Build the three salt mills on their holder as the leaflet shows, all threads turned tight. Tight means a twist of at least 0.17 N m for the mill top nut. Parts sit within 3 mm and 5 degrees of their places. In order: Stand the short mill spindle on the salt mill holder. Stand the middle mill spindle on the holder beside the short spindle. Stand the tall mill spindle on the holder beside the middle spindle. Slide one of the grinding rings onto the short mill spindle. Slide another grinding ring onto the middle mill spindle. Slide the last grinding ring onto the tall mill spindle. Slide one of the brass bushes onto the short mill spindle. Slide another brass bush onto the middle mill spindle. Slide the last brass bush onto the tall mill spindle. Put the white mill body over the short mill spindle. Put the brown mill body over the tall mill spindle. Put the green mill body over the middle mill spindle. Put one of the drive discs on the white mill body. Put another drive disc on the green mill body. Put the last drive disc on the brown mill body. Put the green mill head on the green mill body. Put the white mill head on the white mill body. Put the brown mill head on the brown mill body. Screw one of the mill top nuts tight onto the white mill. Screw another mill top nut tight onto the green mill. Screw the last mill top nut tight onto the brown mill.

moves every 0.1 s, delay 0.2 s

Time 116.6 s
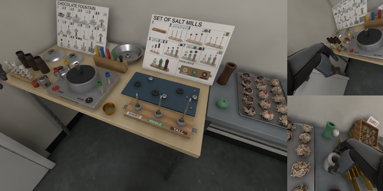C549 R684618335493599513584499554047t517514624i526577625m506576625r487540566e625531248 L388572327499600500547500412010t516472623i525435625m506457574r487460567e380525218 E500549

Rt500506499i500498499m500498499
Rt501513498i500495499m500496498r500500497
Rt501517498i499493499m500493498
R500493500r500500497
R500482500t501516498i499491499m500491498r500500497
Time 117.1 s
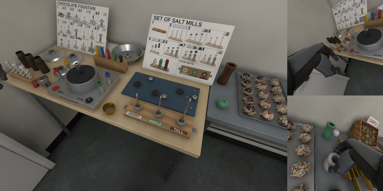C549 R684618335493599513584499554043t517515623i526575624m506574624r487540566e625531248 L388572327499600500547500412010t516472623i525435625m506457574r487460567e380525218 E500549

R499470500r500500497
R499460500r500500497
R500453500r500500497
R500449500
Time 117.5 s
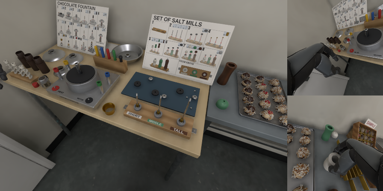C549 R684611335493599514584499554041t517516624i526574625m506574624r487540561e625530244 L388572327499600500547500412010t516472623i525435625m506457574r487460567e380525218 E500549

R495448501
R487450501m500492498r500501498
R475457502500499500500
R463468502499498500500
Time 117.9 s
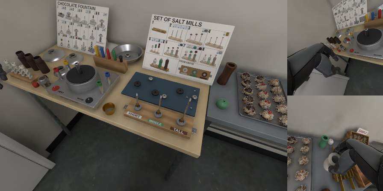C549 R683590335493599514584498554041t517516624i526574625m506574624r487540559e625529237 L388572327499600500547500412010t516472623i525435625m506457574r487460567e380525218 E500549

R453479503499497501500r500502499
R448490503500497501500
R446496503500496500500
R446498503499496501500
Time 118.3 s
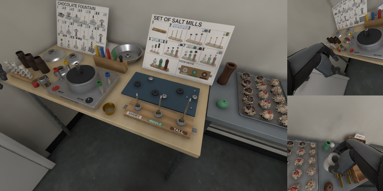C549 R668575335493599513583498556041t517516624i526574625m506574624r487542557e624529230 L388572327499600500547500412010t516472623i525435625m506457574r487460567e380525218 E500549

R446498503499496501500
R445498503499496501500
R446498503500497501500
R446498503500497501500
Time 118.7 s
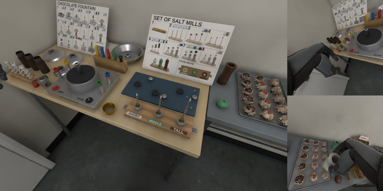C549 R645573336493599513580498560041t517516624i526574625m506574624r486543556e623528225 L388572327499600500547500412010t516472623i525435625m506457574r487460567e380525218 E500549

R446499503499496500500
R446499503499496500500
R447499503500497501500
R447500503500497501500
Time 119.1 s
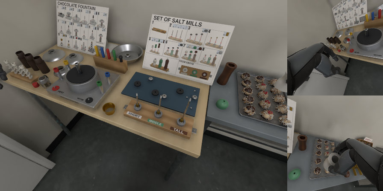C549 R622573337492599512577498564041t517516624i526574625m506574624r486543556e623527227 L388572327499600500547500412010t516472623i525435625m506457574r487460567e380525218 E500549

R447500502500496501500
R447500502500496500500
R447500503499497500500
R446500503499497501500
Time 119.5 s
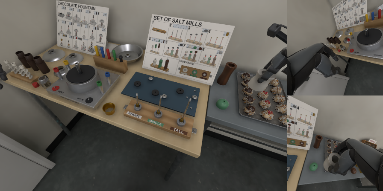C549 R599572338491599512574498568041t517516624i526574625m506574624r486543556e624525234 L388572327499600500547500412010t516472623i525435625m506457574r487460567e380525218 E500549

R446500503500496501500
R447500502500496500500e491490539
R447500502500497500500
R447499502500497500500
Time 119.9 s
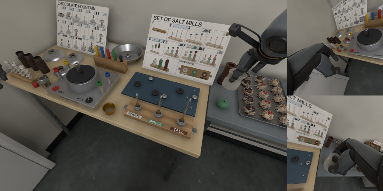C549 R575573339490599511570499571041t517516624i526574625m506574624r486543556e623523249 L388572327499600500547500412010t516472623i525435625m506457574r487460567e380525218 E500549

R447501502500497501500
R447502503500496501500
R447503503500496500500
R447503502500497500500e466491542
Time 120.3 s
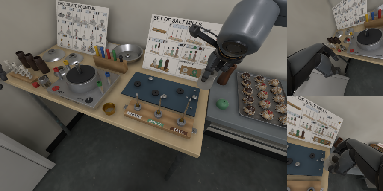C549 R552573339490599511567499574041t517516624i526574625m506574624r486543556e616519268 L388572327499600500547500412010t516472623i525435625m506457574r487460567e381525218 E500549

R447504502500497501500t503517497e462490538
R447504502500496501500e460490533
R447504502500496500500
R447504502500497500500
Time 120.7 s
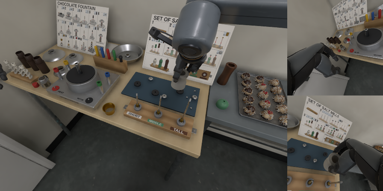C549 R529574340489599510563499577041t517516624i526574625m506574624r486543556e601515286 L388572327499600500547500412010t516472623i525435625m506457574r487460567e380525218 E500549

R447504502500497501500
R448504502501496501500
R457508501t501516497
R473514500500498500500
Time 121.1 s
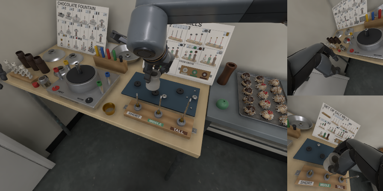C549 R506576341489599509559499580041t518516624i526574625m506574624r486543556e582514299 L388572327499600500547500412010t516472623i525435625m506457574r487460567e381525218 E500549

R488514500
hold
R501501501
hold
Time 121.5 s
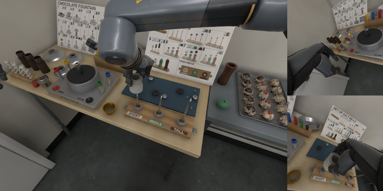C549 R492581342489599509557499582041t518516623i526574625m506574624r486543556e570516305 L388572327499600500547500412010t516472623i525435625m506457574r487460567e381525218 E500549

hold
R501507499501500501500
R503516498
R504525498
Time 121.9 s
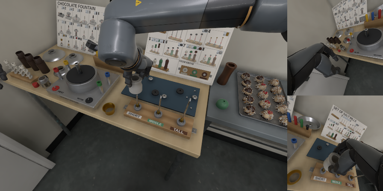C549 R492582342489599509557499582041t518516623i526574625m506574624r486543556e570516305 L388572327499600500547500412010t516472623i525435625m506457574r487460567e381525218 E500549

R502530499
R501536499
R500538499
R500533500t500516497
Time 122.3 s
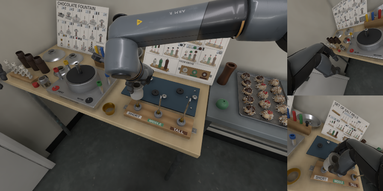C549 R493591341488599510557499582041t518516623i526574625m506574624r486543556e569520306 L388572327499600500547500412010t516472623i525435625m506457574r487460567e380525218 E500549

R500524500
R500513499
hold
hold
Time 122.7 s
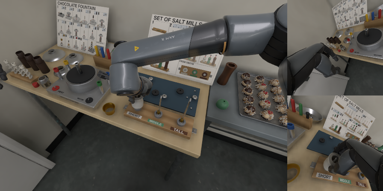C549 R493606341488599510557499582041t517516623i526574625m506574624r486543556e567527309 L388572327499600500547500412010t516472623i525435625m506457574r487460567e381525218 E500549

hold
R500504500
R500510500
R500514500
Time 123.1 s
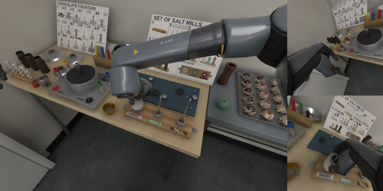C549 R493607341488599510557499582041t516516623i526574625m506574624r486543556e567527309 L388572327499600500547500412010t516472623i525435625m506457574r487460567e381525218 E500549

R500514500501500500500
R500509499
hold
hold
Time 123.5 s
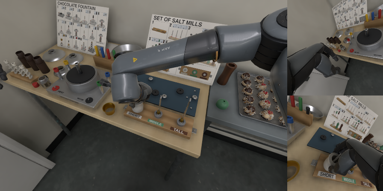C549 R493613341488599510557498582041t516516623i526574625m506574624r486543556e566530310 L388572327499600500547500412010t516472623i525435625m506457574r487460567e381525218 E500549

hold
Rt502511499i500495499m500494499
Rt501504500i500498500m500498500
Rt500499500i500501500m500501500
hold
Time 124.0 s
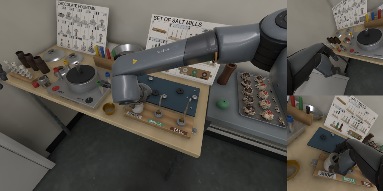C549 R493613341488599511557498582040t516517623i526573625m506574625r486543556e565530310 L388572327499600500547500412010t516472623i525435625m506457574r487460567e381525218 E500549

Rt500499500i500502500m500502500
Rt500498500i500503500m500502500
Rt500495500i501507500m500507500r500499502
Rt500491500i501511500m500510500r500499505
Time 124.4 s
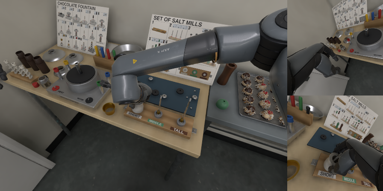C549 R493613341488599511557498582044t517515623i526575625m506576625r486543556e565530310 L388572327499600500547500412010t516472623i525435625m506457574r487460567e381525218 E500549

Rt500493500r500499505
Rt500497500r500499505
Ri500501500r500499505
Rr500499504
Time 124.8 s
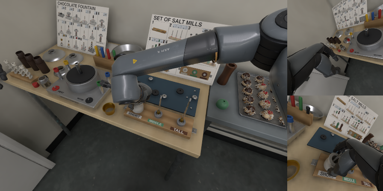C549 R493613341488599511557498582062t516507623i527586625m506585625r487542561e565530310 L388572327499600500547500412010t516472623i525435625m506457574r487460567e381525218 E500549

Rr500499503
R500499500
Rr500500501
hold
R500498500
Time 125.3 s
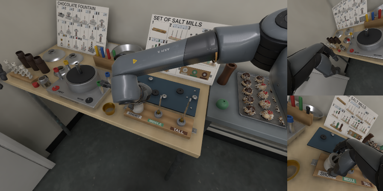C549 R493613341488599511557498582062t517508623i527586625m506586625r487540566e565530310 L388572327499600500547500412010t516472623i525435625m506457574r487460567e381525218 E500549

R500489500
R503479501
R513476505500501500500
R525478510
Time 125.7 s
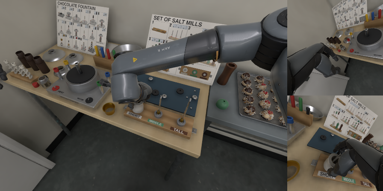C549 R493611341488599511557498582062t517508623i527586625m506586625r487540566e566529310 L388572327499600500547500412010t516472623i525435625m506457574r487460567e381525218 E500549

R537483514499502500500
R545487517499503500500
R549489518500503499500e537491481
R549489519500503499500e535492479
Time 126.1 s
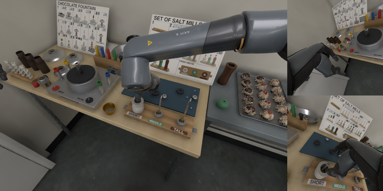C549 R503601345488599511558498581062t517508623i527586625m506586625r487540566e577524306 L388572327499600500547500412010t516472623i525435625m506457574r487460567e381525218 E500549

R547488519500503500500e533495478
R547488518500503500500
R548488518500503500500
R548488518500503500500
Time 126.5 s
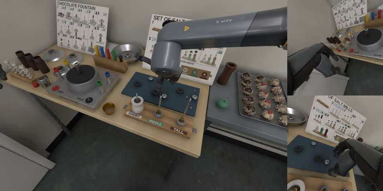C549 R524596354489599511562498578062t517508623i527586625m506586625r487540566e592521297 L388572327499600500547500412010t516472623i525435625m506457574r487460567e381525218 E500549

R548488519500503500500
R548489519500503499500
R548490518500503499500
R547491518500503500500
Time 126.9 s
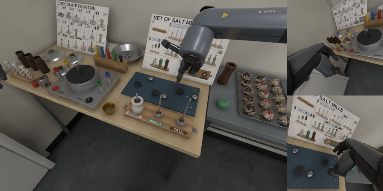C549 R544591362489599511565499576062t517508623i527586625m506586625r487540566e604521287 L388572327499600500547500412010t516472623i525435625m506457574r487460567e380525218 E500549

R548492519500503500500
R549494519500503500500e509500488
R549496519500503500500
R548498519500503500500
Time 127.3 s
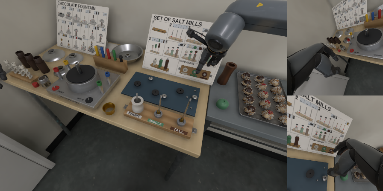C549 R565587370490599511568499573062t517508623i527586625m506586625r487540566e611522279 L388572327499600500547500412010t516472623i525435625m506457574r487460567e381525218 E500549

R549499518500503499500
R549500518501503499500
R549500519501503500500
R548501519500503500500
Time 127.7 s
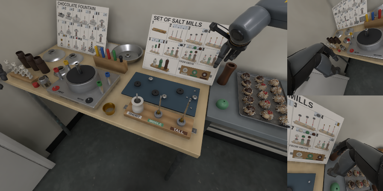C549 R587586378490599511572499570062t517508623i527586625m506586625r487540566e613524276 L388572327499600500547500412010t516472623i525435625m506457574r487460567e381525218 E500549

R545504518500503500500
R539509517501502500500
R523518513
R506523508
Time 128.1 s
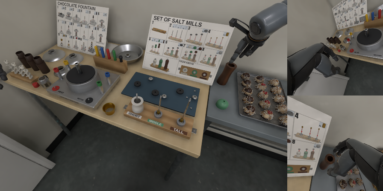C549 R607587387490599511574500567062t517508623i527586625m506586625r487540566e613527278 L388572327499600500547500412010t516472623i525435625m506457574r487460567e380525218 E500549

R498516503
hold
R499501499
hold
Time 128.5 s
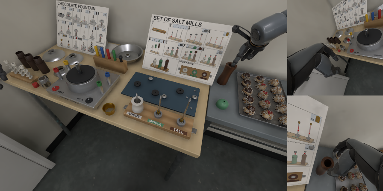C549 R613594391490599512575499566062t517508623i527586625m506586625r487540566e612531281 L388572327499600500547500412010t516472623i525435625m506457574r487460567e380525218 E500549

R500500500500501500500
hold
R497503501
R494509503
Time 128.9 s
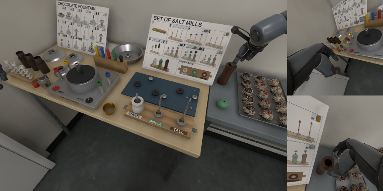C549 R613594391491599512575499566062t517508623i527586625m506586625r487540566e612531281 L388572327499600500547500412010t516472623i525435625m506457574r487460567e380525218 E500549

R493513503
R496514502e496501506
R498513502
R499512501
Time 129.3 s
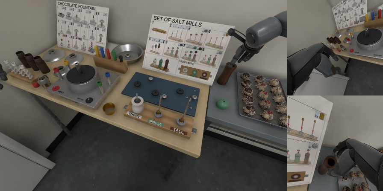C549 R611598392491599512575499566062t517508623i527586625m506586625r487540566e611532283 L388572327499600500547500412010t516472623i525435625m506457574r487460567e381525218 E500549

R500510500
R500505499
hold
hold
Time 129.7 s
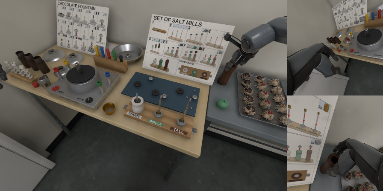C549 R611603392491599512575499566062t517508623i527586625m506586625r487540566e610533285 L388572327499600500547500412010t516472623i525435625m506457574r487460567e381525218 E500549

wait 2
Rt500504500i500498500m500497500
Rt500506500i500496500m500495500
Rm500495500
R500500500t500505500i500496500m500495500
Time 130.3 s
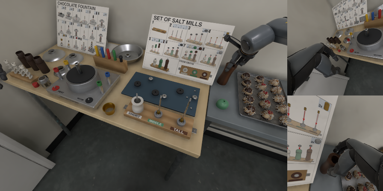C549 R610603392491599512575499566061t517508623i527586625m506585625r487540566e610533284 L388572327499600500547500412010t516472623i525435625m506457574r487460567e380525218 E500549

Rt500504500i500496500m500495500
Rt500504500i500495500m500495500
Rt500504500i500495500m500495500
Rt500499500i499494500m500499500
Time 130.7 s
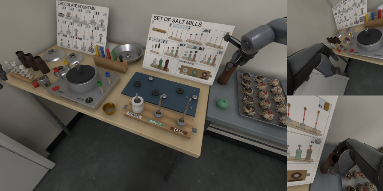C549 R611603392491599512575499566049t517514623i527581625m506579625r487540566e610533285 L388572327499600500547500412010t516472623i525435625m506457574r487460567e381525218 E500549

Ri499494500
Rt500502500i500499499m500498499
Rt501511499i500498499m500495499r500500499
Rt502518498i500496499m500493498r500500497
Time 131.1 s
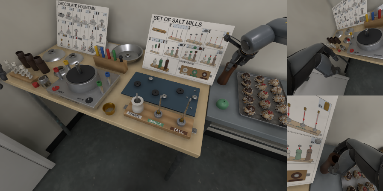C549 R611603392491599512575499566046t516513623i526575625m506576625r487540566e610533285 L388572327499600500547500412010t516472623i525435625m506457574r487460567e380525218 E500549

R500498500t501518497i499493499m500492498
R500488500i499492499m500491498r500500497
R500475500i499491499r500500497
R500463500
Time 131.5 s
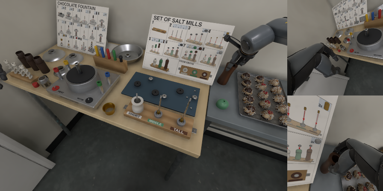C549 R610603392491599512575499566043t517516623i526576625m506576625r487541564e610533284 L388572327499600500547500412010t516472623i525435625m506457574r487460567e380525218 E500549

R500455500r500500497
R500449500
R499447499r500500497
R494447494
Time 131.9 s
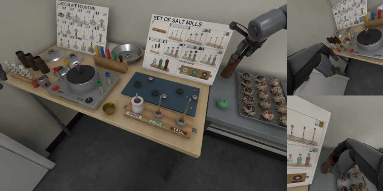C549 R611589392491599512575499566043t516516623i526575625m506575625r487541561e611529282 L388572327499600500547500412010t516472623i525435625m506457574r487460567e380525218 E500549

R487451488
R477460479t502516498r500501499
R469471471
R464481466500501500500
